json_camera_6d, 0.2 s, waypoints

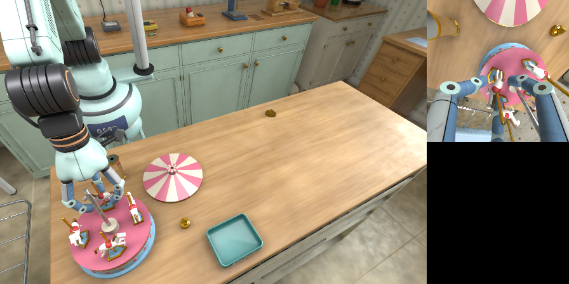R -249 122 496, 4 81 59, 45 51 -73, 40, tips 0 -28 146, 24 14 147, -24 14 147. Base. Camera 548, 3 -70 -71
{"arm": {"position": [-0.249, 0.122, 0.496], "rotation": [0.893, -0.294, 0.340, 0.447, 0.512, -0.734], "gripper": 0.040, "thumb": [0.000, -0.028, 0.146], "index": [0.024, 0.014, 0.147], "middle": [-0.024, 0.014, 0.147]}, "base": [0.000, 0.000, 0.000]}

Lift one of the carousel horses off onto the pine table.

{"arm": {"position": [-0.249, 0.122, 0.495], "rotation": [0.893, -0.294, 0.340, 0.447, 0.512, -0.734], "gripper": 0.030, "thumb": [0.000, -0.023, 0.146], "index": [0.019, 0.011, 0.147], "middle": [-0.019, 0.011, 0.147]}, "base": [0.000, 0.000, 0.000]}
